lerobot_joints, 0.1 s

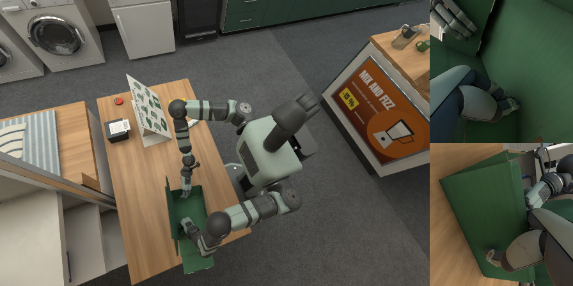R joints 101 22 24 114 -25 23 -121, 439 -36 41, 46 9 -88, 6 99 14, 33, tips 15 28 103, 18 75 106, 3 72 105, -11 71 102. L joints 106 -4 -18 97 -51 12 -95, 490 146 18, 36 7 -93, -4 100 6, 0, tips 21 -31 105, 18 -40 105, 4 -35 100, -10 -38 100. Torso joints 773. Base. Camera 452 197 1197, -23 -35 -91, -93 36 9
{"right_j1.pos": 100.9, "right_j2.pos": 21.9, "right_j3.pos": 23.8, "right_j4.pos": 114.0, "right_j5.pos": -24.8, "right_j6.pos": 22.6, "right_j7.pos": -121.4, "right_grip.pos": 41, "right_thumb_x.pos": 14.7, "right_thumb_y.pos": 28.0, "right_thumb_z.pos": 103.0, "right_index_x.pos": 17.6, "right_index_y.pos": 75.2, "right_index_z.pos": 105.9, "right_middle_x.pos": 3.3, "right_middle_y.pos": 71.8, "right_middle_z.pos": 104.6, "right_ring_x.pos": -10.7, "right_ring_y.pos": 71.2, "right_ring_z.pos": 102.2, "left_j1.pos": 105.6, "left_j2.pos": -3.5, "left_j3.pos": -17.5, "left_j4.pos": 97.2, "left_j5.pos": -51.4, "left_j6.pos": 11.7, "left_j7.pos": -95.1, "left_grip.pos": 0, "left_thumb_x.pos": 21.5, "left_thumb_y.pos": -31.4, "left_thumb_z.pos": 104.8, "left_index_x.pos": 17.6, "left_index_y.pos": -39.7, "left_index_z.pos": 104.6, "left_middle_x.pos": 3.6, "left_middle_y.pos": -35.2, "left_middle_z.pos": 100.1, "left_ring_x.pos": -10.2, "left_ring_y.pos": -38.1, "left_ring_z.pos": 100.0, "t1.pos": 772.6, "forward.pos": 0.0, "left.pos": 0.0, "turn_left.pos": 0.0}

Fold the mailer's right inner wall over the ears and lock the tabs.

{"right_j1.pos": 100.8, "right_j2.pos": 21.5, "right_j3.pos": 24.1, "right_j4.pos": 114.0, "right_j5.pos": -24.5, "right_j6.pos": 22.9, "right_j7.pos": -121.0, "right_grip.pos": 60, "right_thumb_x.pos": 12.7, "right_thumb_y.pos": 13.8, "right_thumb_z.pos": 104.0, "right_index_x.pos": 17.6, "right_index_y.pos": 79.4, "right_index_z.pos": 105.4, "right_middle_x.pos": 3.3, "right_middle_y.pos": 75.7, "right_middle_z.pos": 104.7, "right_ring_x.pos": -10.7, "right_ring_y.pos": 72.8, "right_ring_z.pos": 102.2, "left_j1.pos": 105.2, "left_j2.pos": -3.4, "left_j3.pos": -17.4, "left_j4.pos": 96.9, "left_j5.pos": -51.5, "left_j6.pos": 11.6, "left_j7.pos": -95.2, "left_grip.pos": 0, "left_thumb_x.pos": 15.6, "left_thumb_y.pos": -60.8, "left_thumb_z.pos": 90.4, "left_index_x.pos": 13.5, "left_index_y.pos": -14.5, "left_index_z.pos": 87.6, "left_middle_x.pos": 3.7, "left_middle_y.pos": -35.1, "left_middle_z.pos": 100.0, "left_ring_x.pos": -10.2, "left_ring_y.pos": -37.9, "left_ring_z.pos": 99.9, "t1.pos": 772.5, "forward.pos": 0.0, "left.pos": -0.1, "turn_left.pos": 0.0}
